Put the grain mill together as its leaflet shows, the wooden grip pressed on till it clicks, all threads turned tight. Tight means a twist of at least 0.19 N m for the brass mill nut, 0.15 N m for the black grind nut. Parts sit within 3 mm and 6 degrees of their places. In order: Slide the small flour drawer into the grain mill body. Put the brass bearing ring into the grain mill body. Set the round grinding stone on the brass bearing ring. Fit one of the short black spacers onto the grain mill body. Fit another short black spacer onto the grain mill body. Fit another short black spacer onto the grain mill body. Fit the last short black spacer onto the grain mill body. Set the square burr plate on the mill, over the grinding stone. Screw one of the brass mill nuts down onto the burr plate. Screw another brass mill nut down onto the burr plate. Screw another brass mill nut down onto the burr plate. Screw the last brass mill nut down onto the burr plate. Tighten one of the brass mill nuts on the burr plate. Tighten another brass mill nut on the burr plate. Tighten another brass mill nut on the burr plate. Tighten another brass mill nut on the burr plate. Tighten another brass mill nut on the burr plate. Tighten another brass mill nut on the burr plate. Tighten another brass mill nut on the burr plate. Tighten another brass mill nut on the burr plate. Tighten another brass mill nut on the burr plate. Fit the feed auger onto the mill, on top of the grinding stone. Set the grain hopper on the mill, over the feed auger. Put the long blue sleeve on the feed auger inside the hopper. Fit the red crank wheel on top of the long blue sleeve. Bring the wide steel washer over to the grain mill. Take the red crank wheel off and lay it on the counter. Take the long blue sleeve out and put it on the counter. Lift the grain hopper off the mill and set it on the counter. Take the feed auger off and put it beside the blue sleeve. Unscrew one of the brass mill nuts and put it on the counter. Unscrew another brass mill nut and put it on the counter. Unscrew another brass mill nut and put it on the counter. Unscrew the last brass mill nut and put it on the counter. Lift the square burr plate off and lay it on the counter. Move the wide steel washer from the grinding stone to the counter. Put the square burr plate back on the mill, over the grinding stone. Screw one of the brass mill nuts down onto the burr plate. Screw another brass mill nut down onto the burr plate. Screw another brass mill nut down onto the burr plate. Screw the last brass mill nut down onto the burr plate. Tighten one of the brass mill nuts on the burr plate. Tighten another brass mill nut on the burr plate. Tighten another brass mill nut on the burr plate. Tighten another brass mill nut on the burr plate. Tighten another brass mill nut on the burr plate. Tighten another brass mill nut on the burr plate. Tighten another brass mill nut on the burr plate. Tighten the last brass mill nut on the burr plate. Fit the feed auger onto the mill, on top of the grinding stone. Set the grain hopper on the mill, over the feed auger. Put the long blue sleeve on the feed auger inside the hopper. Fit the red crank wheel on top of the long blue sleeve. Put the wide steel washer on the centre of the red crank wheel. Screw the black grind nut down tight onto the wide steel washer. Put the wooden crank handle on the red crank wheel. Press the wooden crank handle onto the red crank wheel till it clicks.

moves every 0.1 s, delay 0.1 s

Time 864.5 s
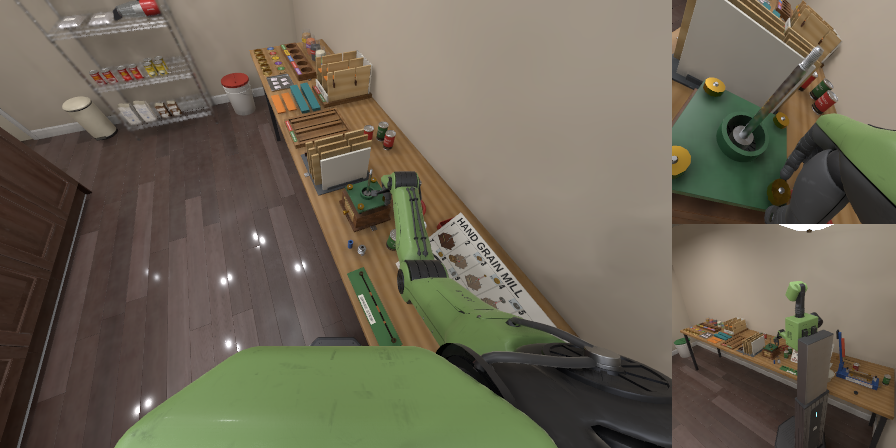C558 R550669385507600500498500600018t515523624i515570625m506543574r490540566e550619288 E500558

R501500499500505503500
R500500500500501501500
hold
R500500500t500499500i500501500
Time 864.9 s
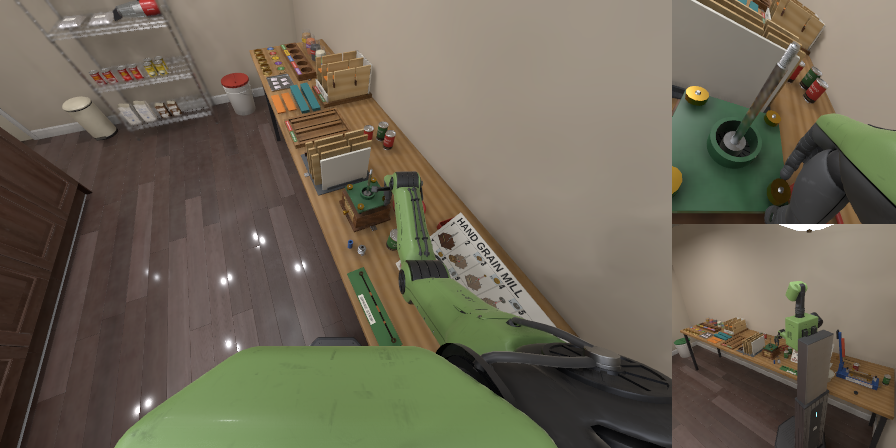C558 R550669385500600500508500600018t515523624i515570625m506543574r490540566e550619287 E500558

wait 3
Ri500499500
R500500497
R499500491
R495500489500499500500
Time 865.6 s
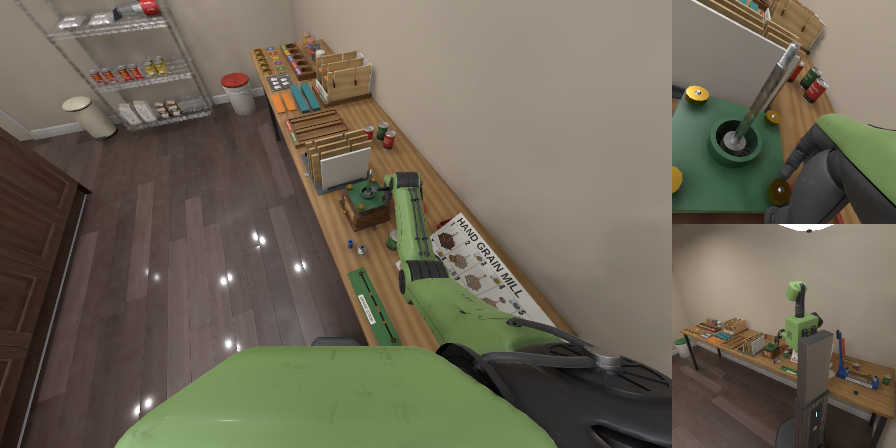C558 R550669384500600500508500600019t515523624i515571625m506543574r490540566e550620287 E500558

R490500492500497500500
R488501492500497500500
R489500489500497500500i501493500
R495500485i501492499
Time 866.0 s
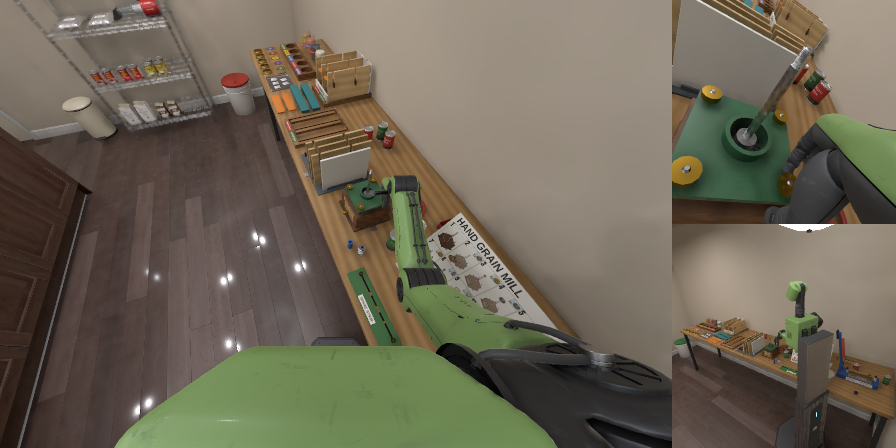C558 R547669380500600501505500600022t515523624i515577626m506543574r490540566e548623282 E500558

R502500484499501500500i500490499
R509501487499503500500i500490499
R514500492500504500500
R516500498500504500500
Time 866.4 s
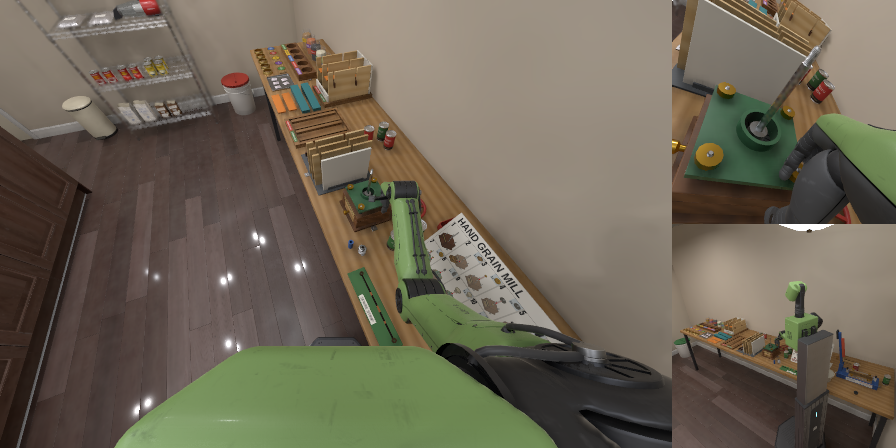C558 R547669376500600500506500600018t515523624i516567625m506543574r490540566e549625279 E500558

R515500504500504500500i499503500
R510500509500503500500i499504500
R506500512500502500500i499505500
R500500513500500500500i499507501
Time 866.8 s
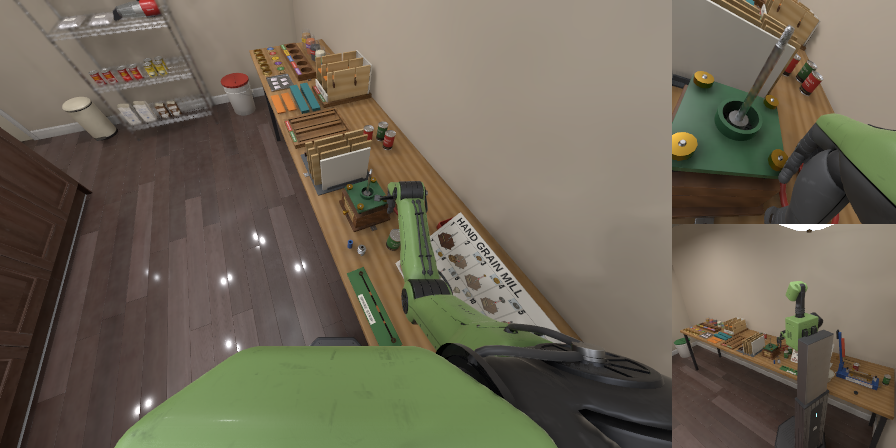C558 R552669377500600500511500599016t515523624i515565624m506543574r490540566e552625279 E500558

R495500513500498500500i500506501
R489500510500497500500
R484500506500496500500i501504500
R482500500500495500500
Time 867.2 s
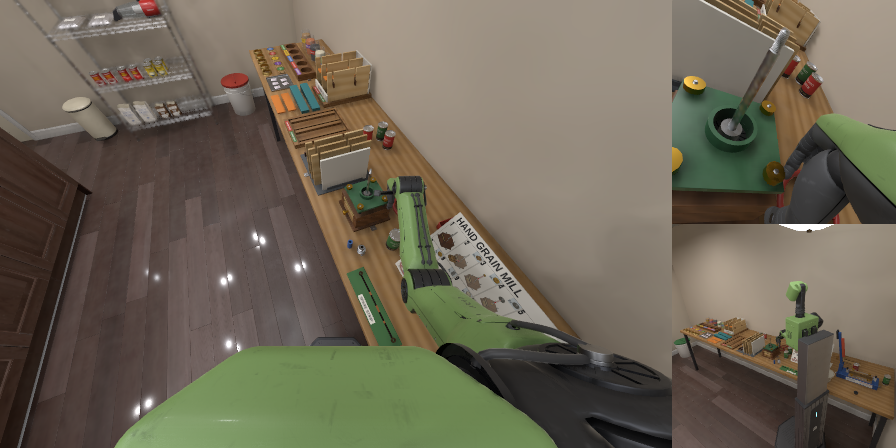C558 R551669381500600500510500599021t515523624i514573626m506543574r490540566e551622284 E500558

R483499494500496500500i501497500
R489500489500497500500i501495500
R496500486i500493500
R503500486500501500500i500494500
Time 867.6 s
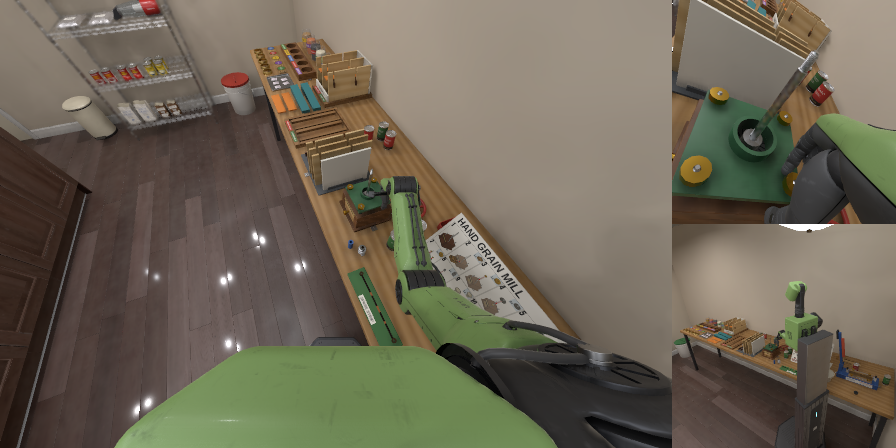C558 R546669379500600500504500600022t515522624i516576626m506543574r490540566e549624281 E500558

R508500488500503500500i500492499
R514500492500504500500
R518500497500505500500
R518501503500505500500i498501500
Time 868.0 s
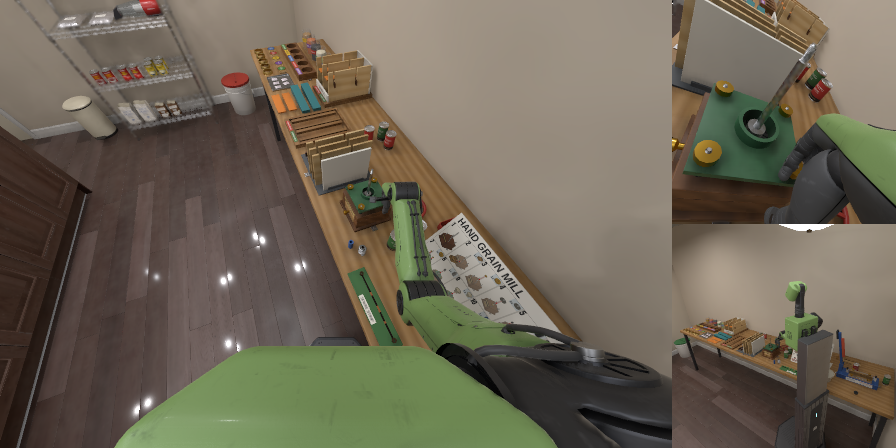C558 R549669375500600500508500600018t515522624i516567625m506543574r490540566e551626278 E500558

R512501509i498503500
R506500513i499503500
R500499514i499505501
R495499513500499500500i500505501
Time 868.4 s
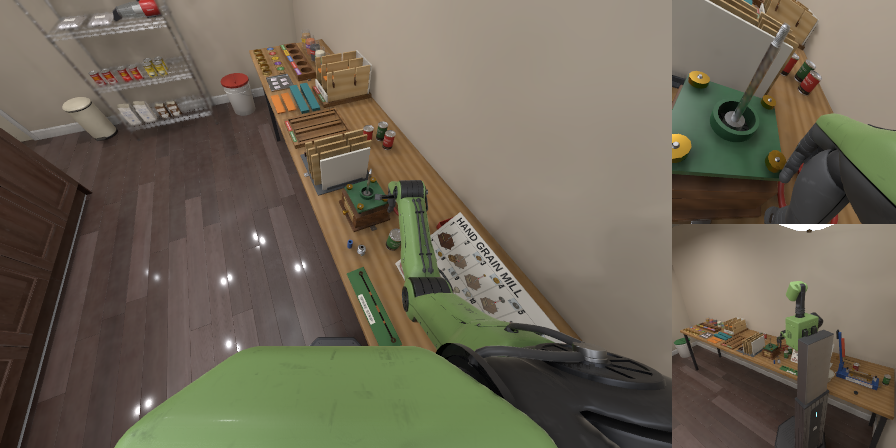C558 R553669378500600500512500599018t515523624i515567625m506543574r490540566e552624280 E500558

R489500510500497500500
R485500505500496500500
R482500500500495500500
R483500494500496500500
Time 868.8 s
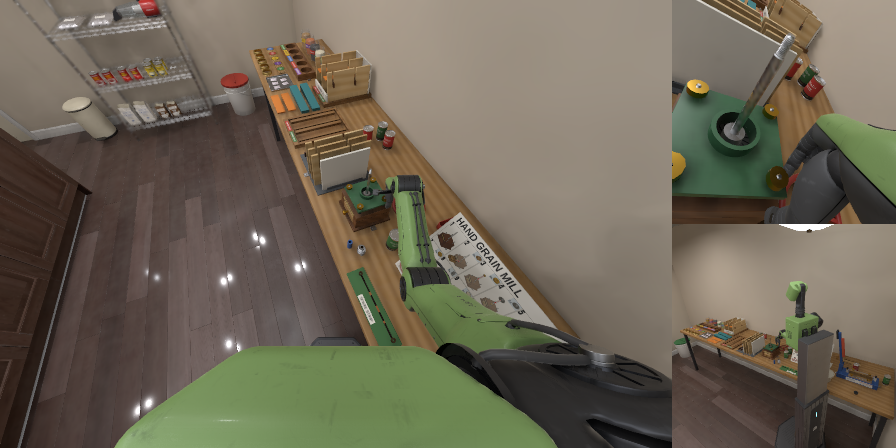C558 R550669382500600500509500600021t515523624i514575626m506543574r490540566e550622284 E500558

R488500488500497500500i502494500
R496500485i501494499
R502500485499501500500i501492499
R508500487499502500500i500491499
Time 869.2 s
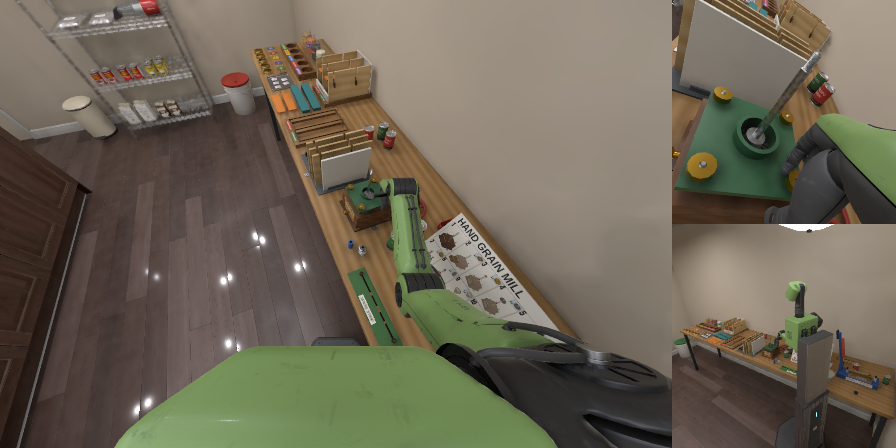C558 R546669378500600500504500600022t515522624i516576626m506543574r490540566e549624281 E500558

R514500491500504500500
R517500497500505500500
R517501503500505500500i498501500
R511500509i498502500
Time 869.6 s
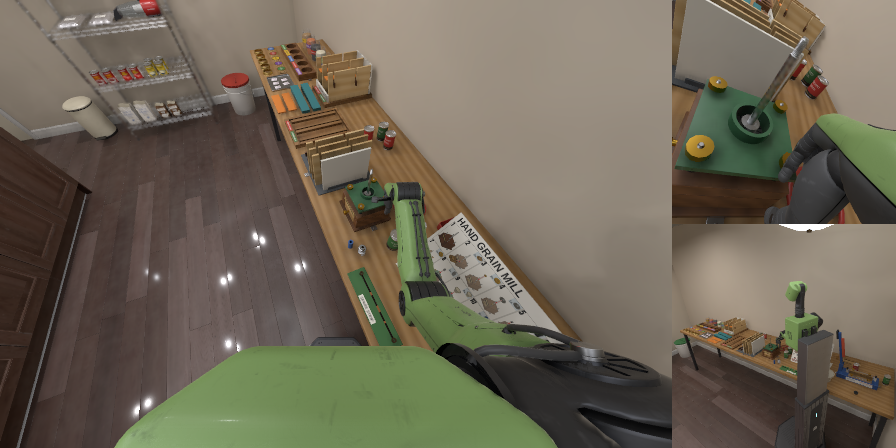C558 R550669375500600500509500600017t515522624i516566625m506543574r490540566e551626278 E500558

R506500512i499503500
R500500513i500505501
R495500513500499500500i500507501
R489500511500497500500i500508501
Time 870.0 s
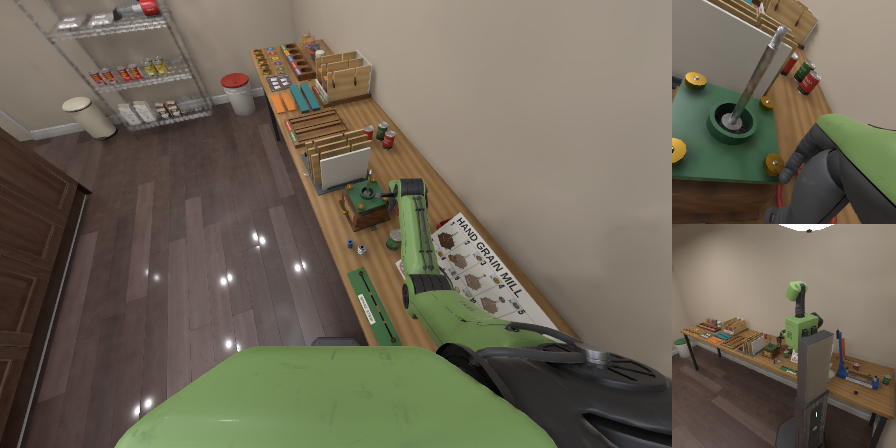C558 R553669379500600500512500599017t515523624i515565624m506543574r490540566e552623282 E500558

R484500507500496500500i500506501
R481500501500495500500i501502500
R482500494500496500500i501498500
R489500488500497500500i501496500
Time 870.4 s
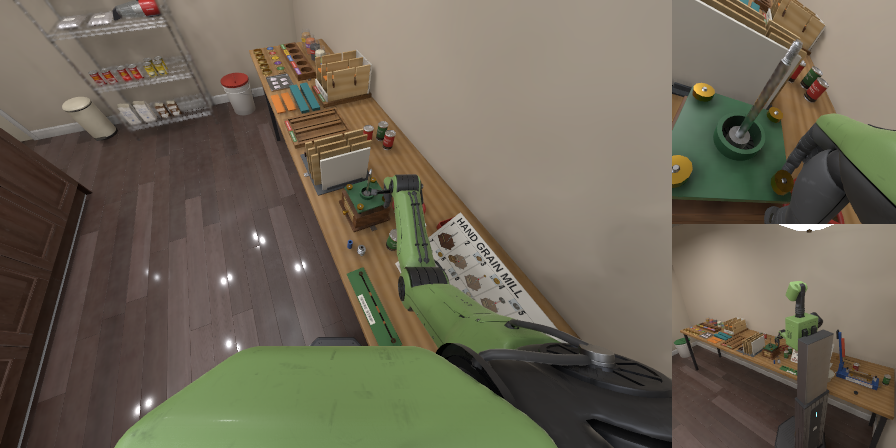C558 R548669381500600500507500600022t515523624i515576626m506543574r490540566e549622284 E500558

R496500485i500495500
R503500487500501500500i500495499
R509500488500503500500i500493499
R514500492500504500500i499493499
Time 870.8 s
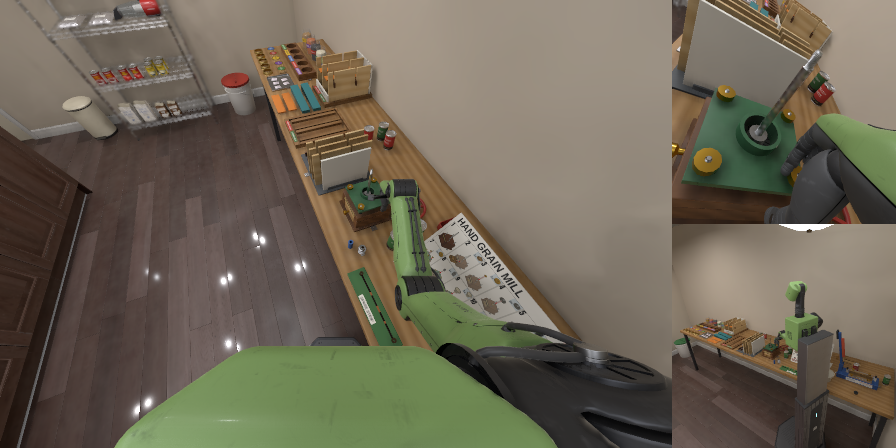C558 R546669377500600500505500600022t515522624i516575626m506543574r490540566e548625279 E500558

R519500496500505500500
R518500503500505500500
R514501510i498503500
R506500514i499504500
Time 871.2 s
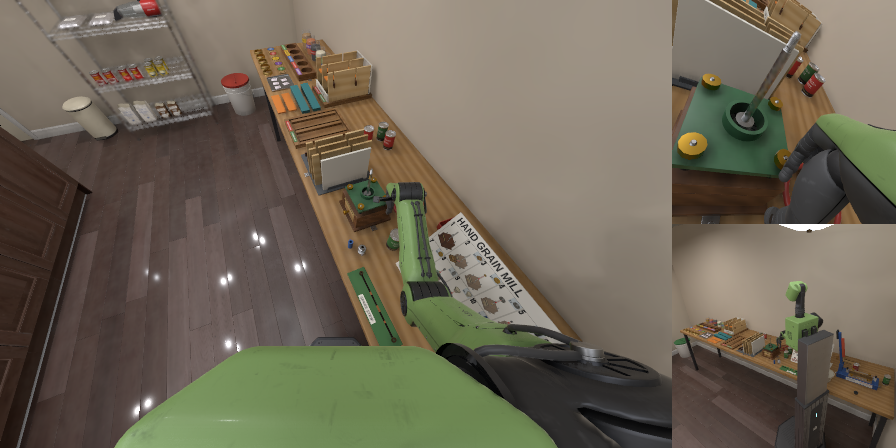C558 R551669376500600500511500599018t515522624i515567625m506543574r490540566e551625278 E500558

R500500513
R494499512500499500500i500505501
R489499510500497500500i500505501
R484499506500496500500i500504501
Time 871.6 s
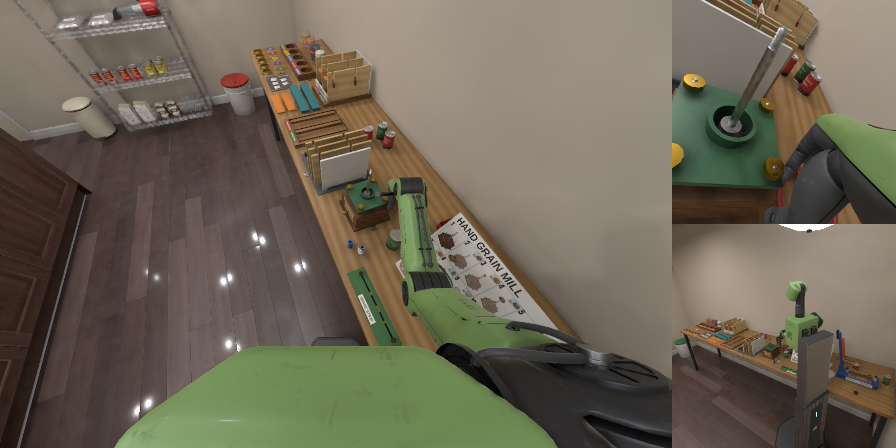C558 R552669381500600500511500599020t515523624i514571625m506543574r490540566e551622284 E500558

R481500501500495500500i501500500
R483500494500496500500
R488500488500497500500i501494500
R496500485i501494500
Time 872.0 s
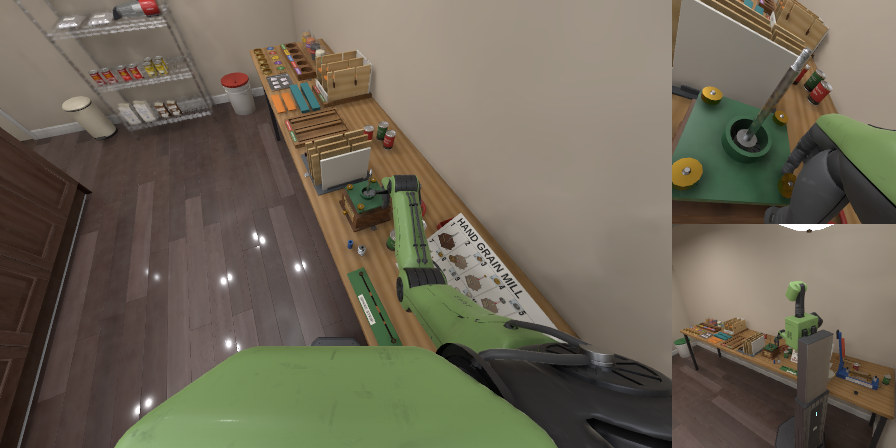C558 R547669381500600500506500600022t515523624i515576626m506543574r490540566e549622283 E500558

R503500485500501500500i501493499
R509500489500503500500i500494499
R513500492500504500500i499495499
R517500497500505500500
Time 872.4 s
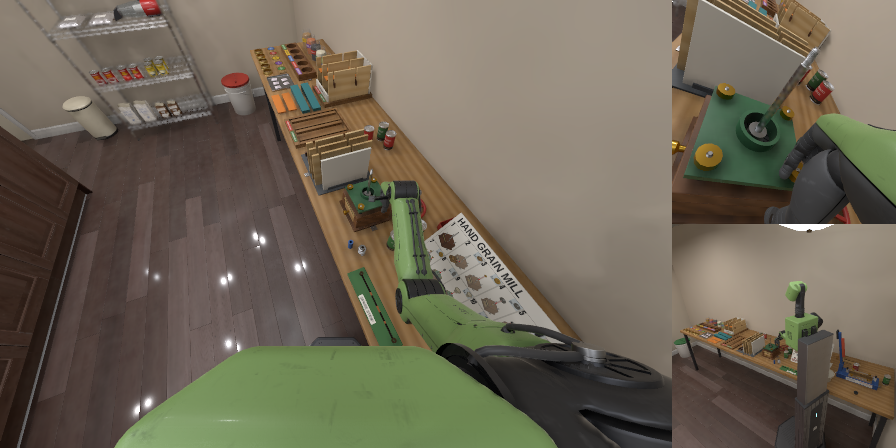C558 R547669376500600500506500600019t515522624i517569625m506543574r490540566e549625278 E500558

R517501503499505500500i498502500
R512500510i499503500
R506500513500501500500i499504500
R500500513i499504501
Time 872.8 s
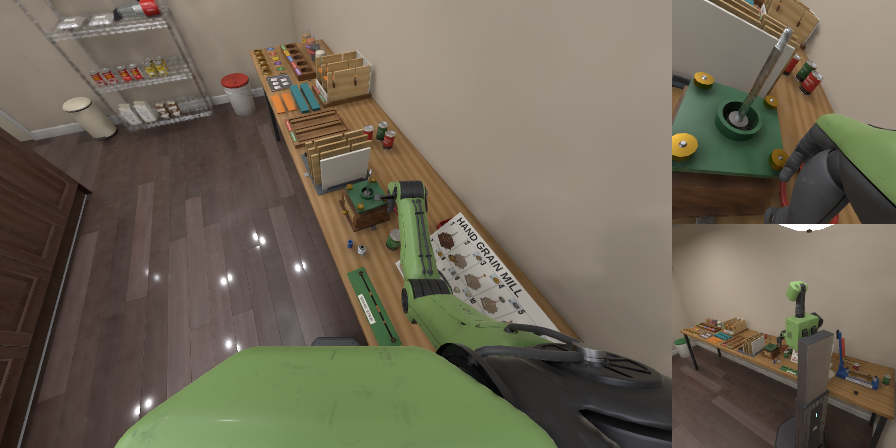C558 R553669377500600499512501599017t515523624i515566624m506543574r490540566e552624281 E500558

R494500513500498500500i499506501
R493500510i500506501
R494500506i500505500
R495500502
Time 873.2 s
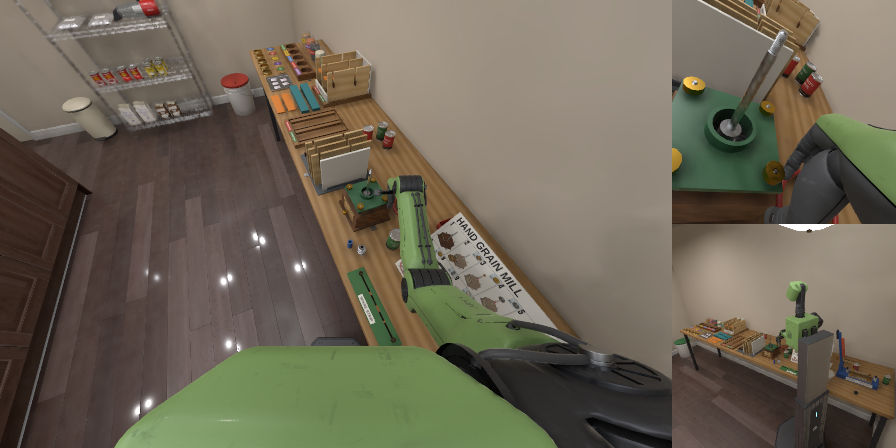C558 R552669381500600500511500599020t515523624i514572625m506543574r490540566e551622284 E500558

Ri501499500
R499499499
Ri501497500
R499500499500499500500i501495500
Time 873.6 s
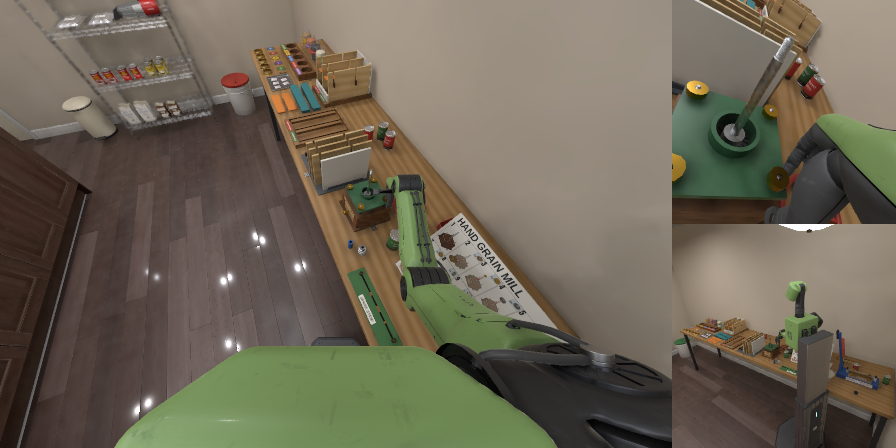C558 R551669382500600500510500599022t515523624i515575626m506543574r490540566e551622284 E500558

R493500500500498500500
R487500499500496500500i500494500
R485500496500496500500
R487500491500497500500i501491499
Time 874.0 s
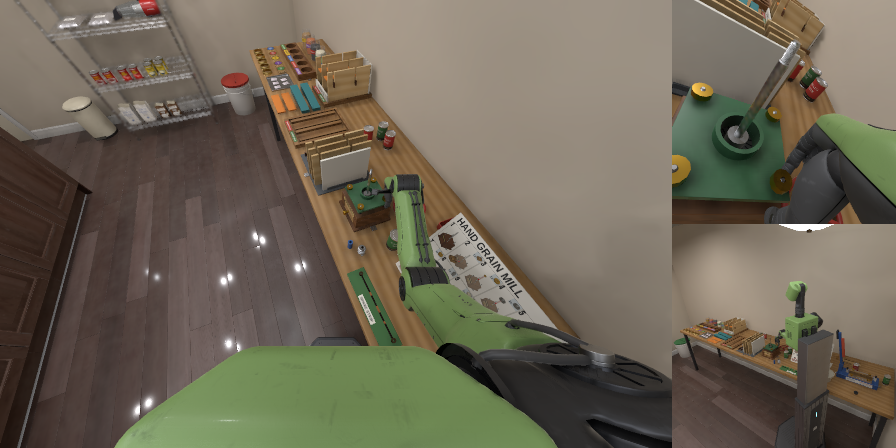C558 R549669382500600500508500600022t515522624i515576626m506543574r490540566e550622284 E500558

R492500486i501490499
R498501484i501489498
R506501485500502500500i500489498
R512500489500503500500
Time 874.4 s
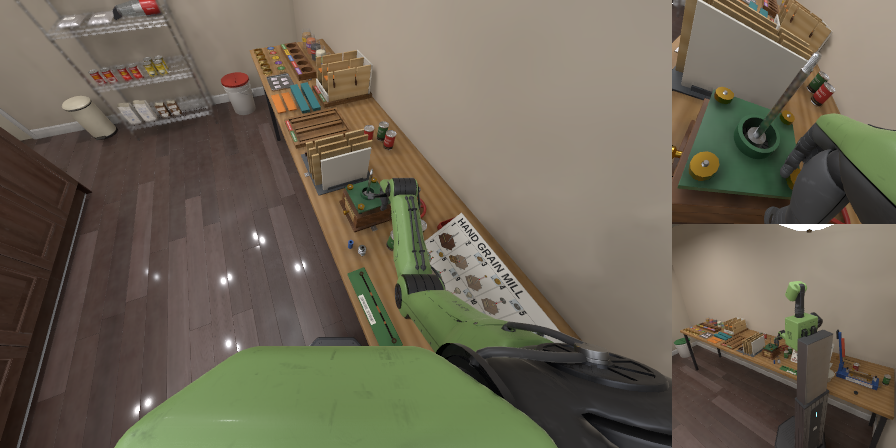C558 R546669378500600500505500600019t515522624i516570626m506543574r490540566e549624280 E500558

R514500495500504500500
R514501501499504500500i500502500
R512500507500504500500i500505501
R509499510500503500500i499507501
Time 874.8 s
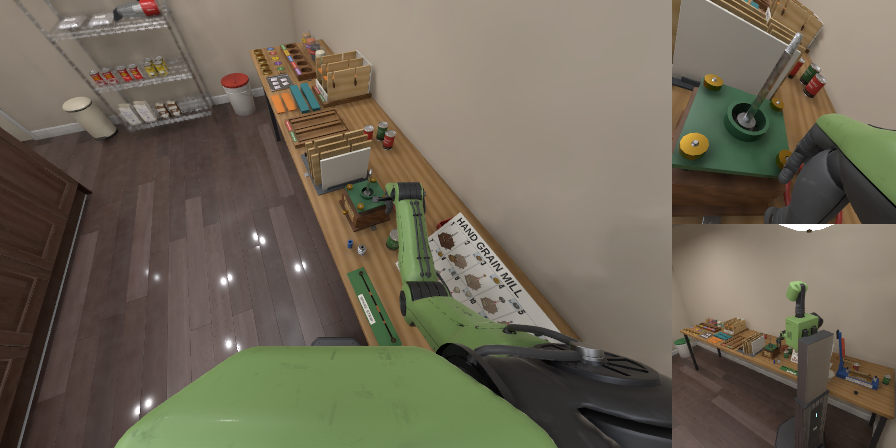C558 R551669375500600500510500600016t515522624i516564624m506543574r490540566e551625278 E500558

R504500512500501500500i499508501
R498500514500499500500i499509501
R491501513500497500500i499508501
R486500510500496500500i500507501
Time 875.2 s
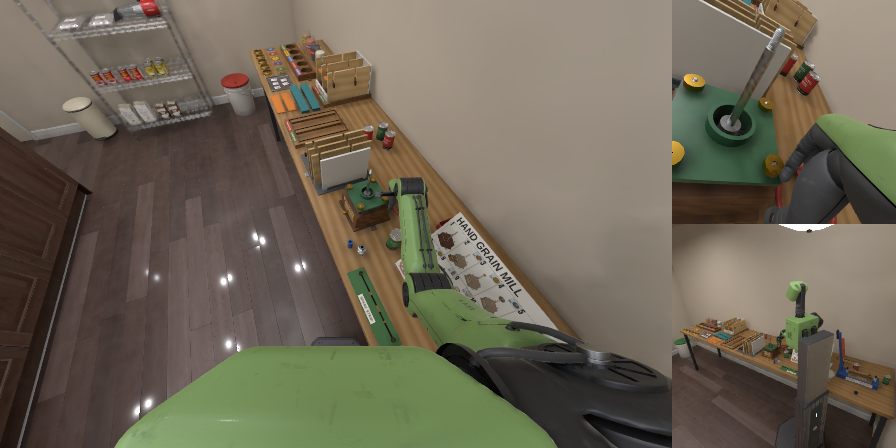C558 R553669380500600500512500599018t515523624i515569625m506543574r490540566e552623283 E500558

R483500503500495500500
R483499496500496500500i501499500
R488499491500497500500i501497500
R494500488500498500500i501495500
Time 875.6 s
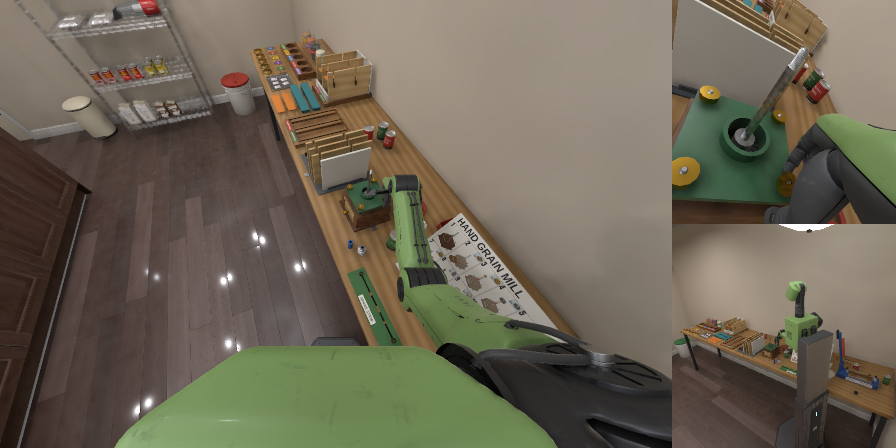C558 R548669381500600500506500600023t515523624i515577626m506543574r490540566e549622283 E500558

R500501486500500500500i500493500
R505501486500502500500i500491499
R511500490500503500500i499492499
R516500494500504500500
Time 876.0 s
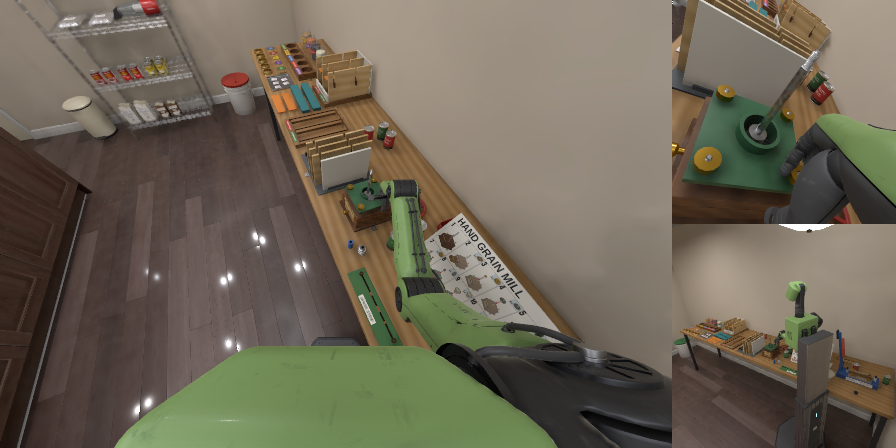C558 R547669376500600500506500600020t515522624i517571626m506543574r490540566e550625278 E500558

R518500500500505500500
R517501506500504500500
R510500512500503500500i499503500
R503500514i499504500
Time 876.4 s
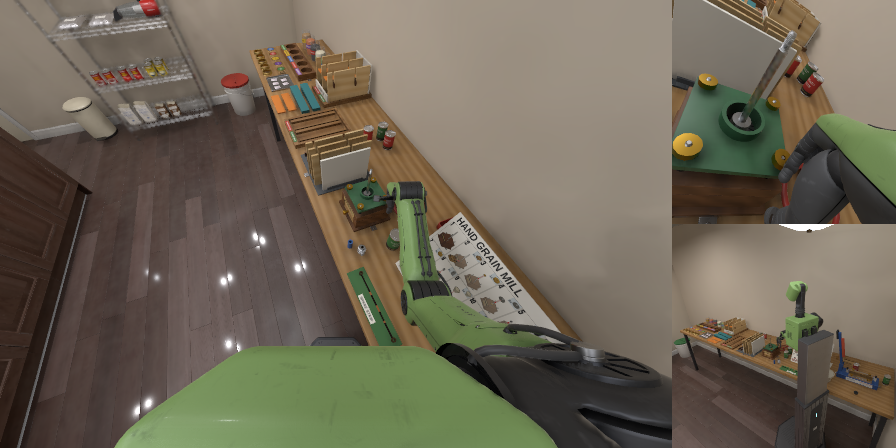C558 R552669377500600500511500599018t515522624i515567625m506543574r490540566e552624280 E500558

R497499513500499500500
R492500512500497500500i499506501
R486500509500496500500i500506501
R482500504500495500500
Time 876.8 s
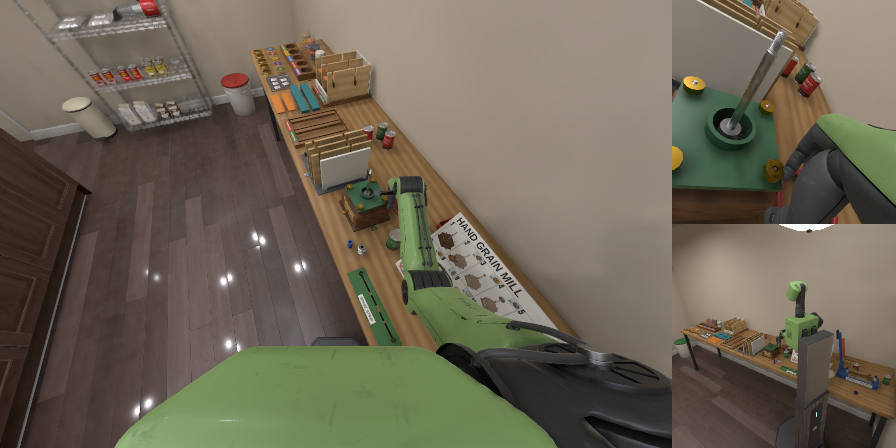C558 R552669381500600500511500599019t515523624i514570625m506543574r490540566e551622283 E500558

R482500497500495500500i501499500
R485499491i501496500
R493500486i501495500
R500500485i500494499
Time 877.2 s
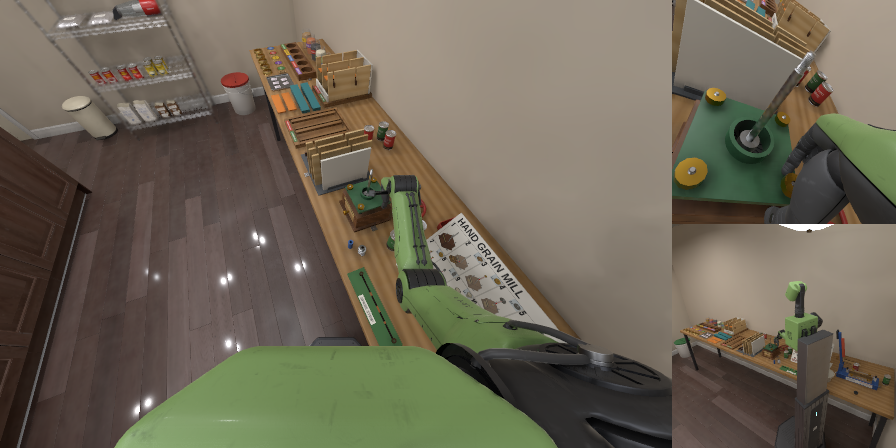C558 R547668380500600500505500600022t515523624i515576626m506543574r490540566e549623283 E500558

R506500487500501500500i500494499
R511501490499503500500i499493499
R517500494499505500500
R519500500500505500500
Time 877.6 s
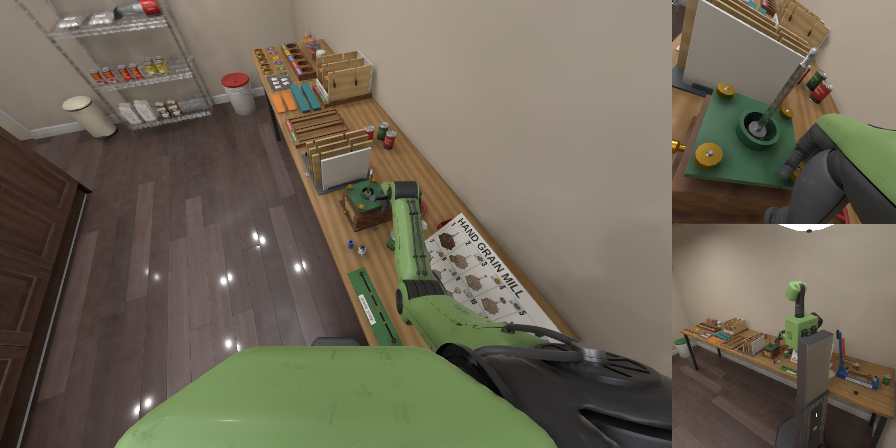C558 R547668375500600500506500600018t515522624i516568625m506543574r490540566e550625278 E500558

R516501507500504500500i499503500
R509500512i499503500
R503500513i500503500
R497499513i500505501
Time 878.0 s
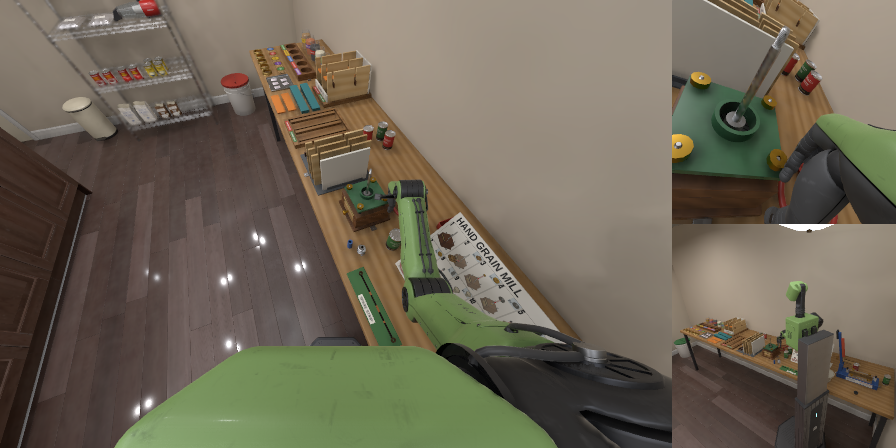C558 R553669377500600500512500599017t515523624i515566624m506543574r490540566e552624280 E500558

R491500511500498500500i500506501
R487500509501496500500i500506501
R483500503500495500500
R483500497500495500500i501498500
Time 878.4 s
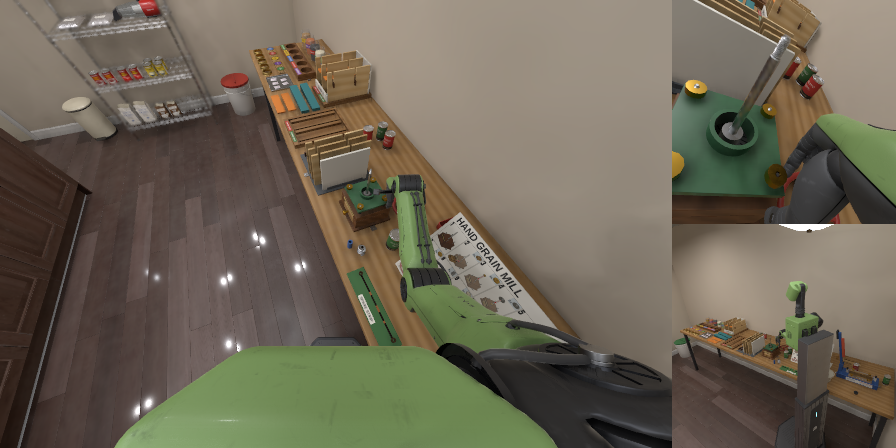C558 R551669382500600500509500600021t515523624i514575626m506543574r490540566e550622284 E500558

R487499491i501496500
R494500487500498500500i500495500
R500500486500500500500i500495500
R506500487500502500500i500495499
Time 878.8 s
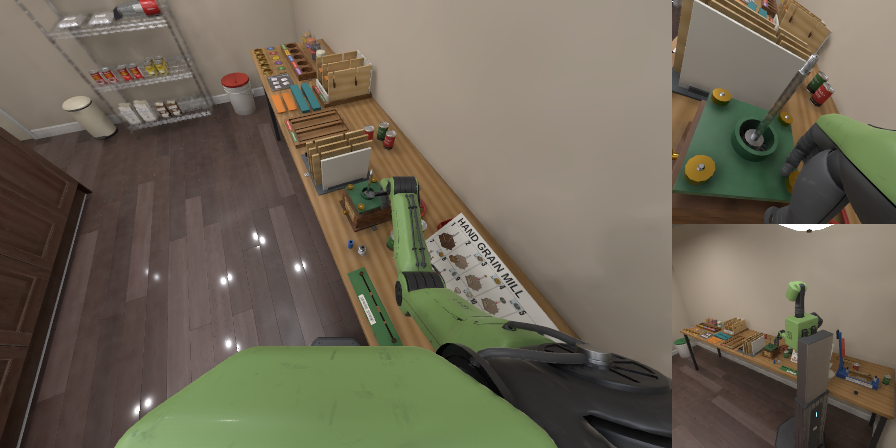C558 R546668378500600500504500600021t515522624i516573626m506543574r490540566e549624280 E500558

R512500490500503500500i499496499
R515500496500504500500
R515500502500505500500i499501500
R513500507500504500500i499503501
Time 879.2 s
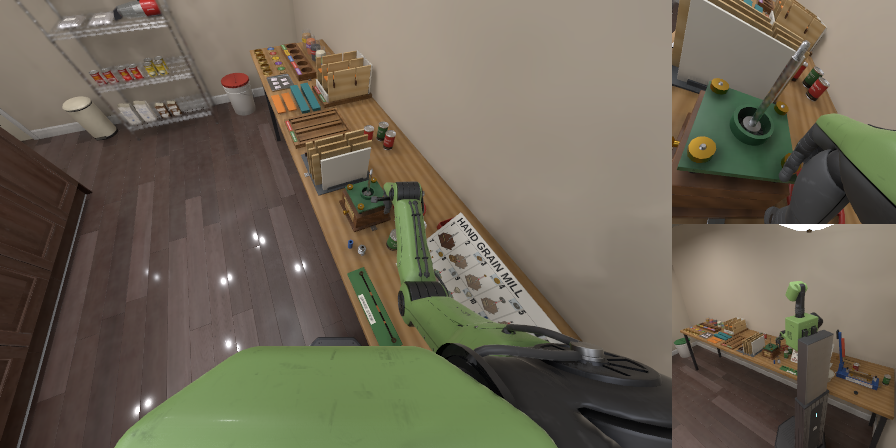C558 R549668375500600500508500600018t515522624i516567625m506543574r490540566e550626278 E500558

R508500511i499504501
R503500513i499504501
R498500513i500504500
R492500511500498500500
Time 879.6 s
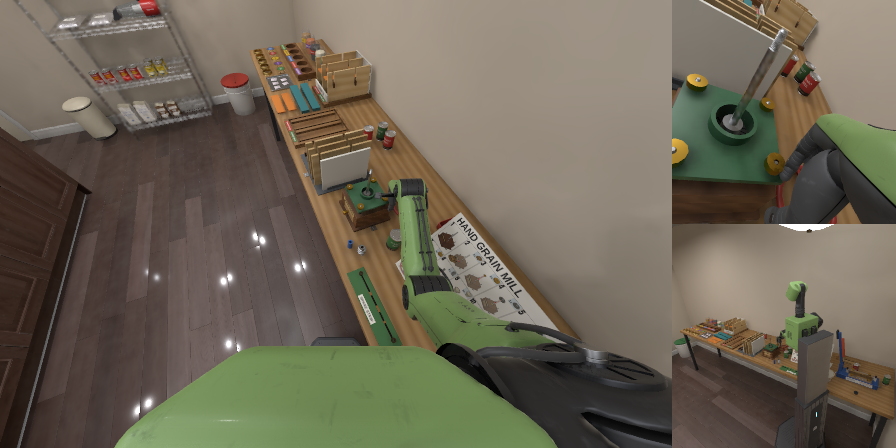C558 R553668379500600500512500599019t515523624i514570626m506543574r490540566e552623281 E500558

R487500507500496500500
R485500501500496500500
R485500495500496500500i501496500
R488500491500497500500
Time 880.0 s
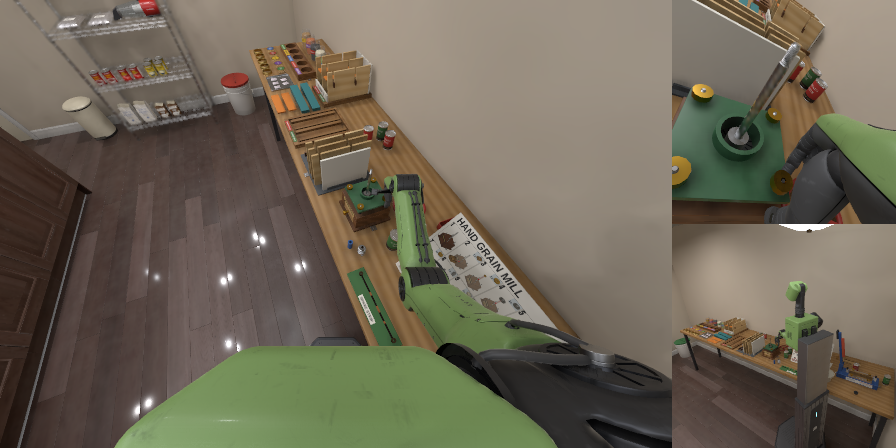C558 R549668382500600500508500600022t515523624i514576626m506543574r490540566e550622284 E500558

R494500487i500493499
R500500485i500494499
R506500487500502500500i500495499
R511500490499503500500
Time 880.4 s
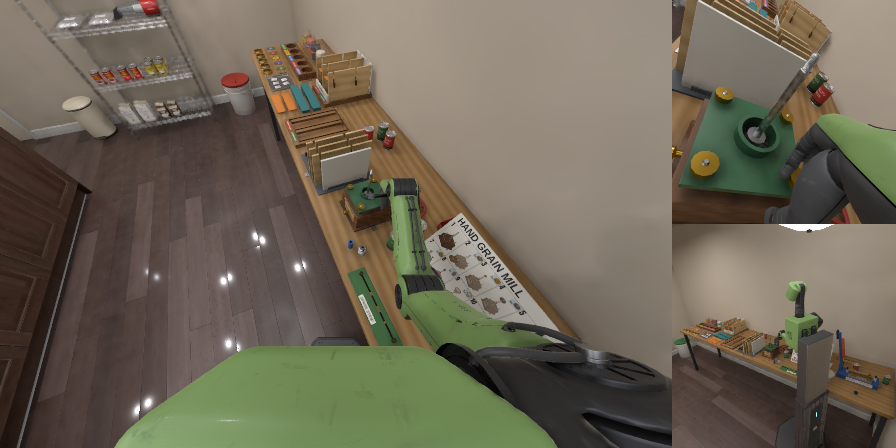C558 R546668378500600500505500600019t515522624i516570625m506543574r490540566e549624280 E500558

R514500496500504500500i499500500
R515501501500504500500i499501500
R513500506500504500500i499503501
R509500511i499504501
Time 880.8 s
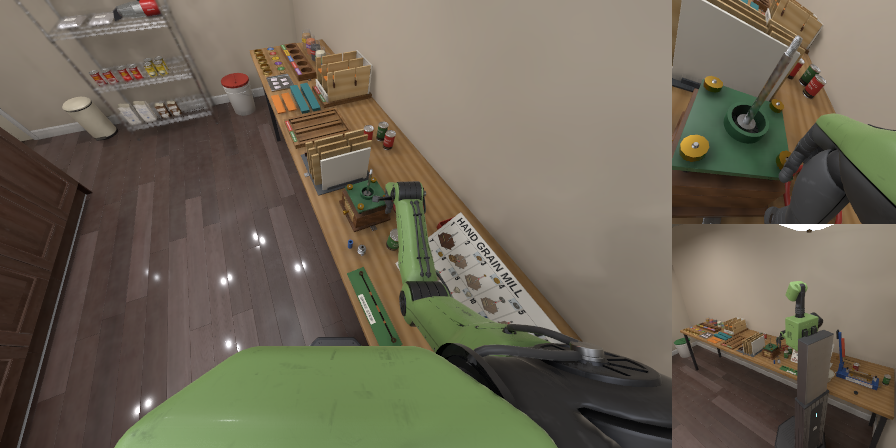C558 R551668375500600500510500600017t515522624i515566624m506543574r490540566e551625278 E500558

R503500513i499504501
R498500513500499500500i499504500
R492500511500498500500i500503500
R489499509500497500500
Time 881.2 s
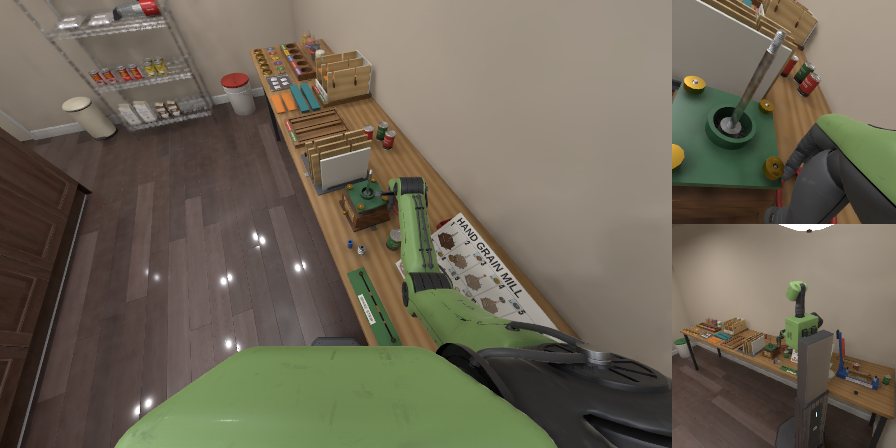C558 R553668380500600500511500599020t515523624i514571626m506543574r490540566e552623282 E500558

R491500509
R496500510i501497500
R500500507
Ri500498500
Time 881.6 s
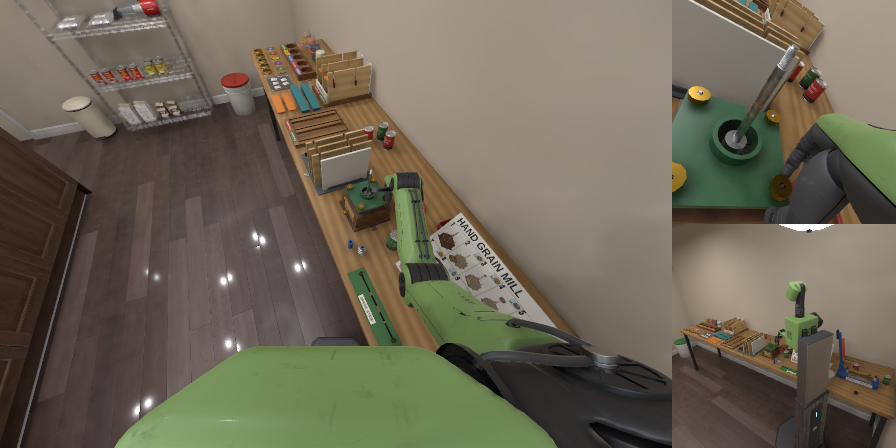C558 R550668385500600500509500600020t515523624i515572626m506543574r490540566e550620287 E500558

R500500500
hold
hold
Ri500499500
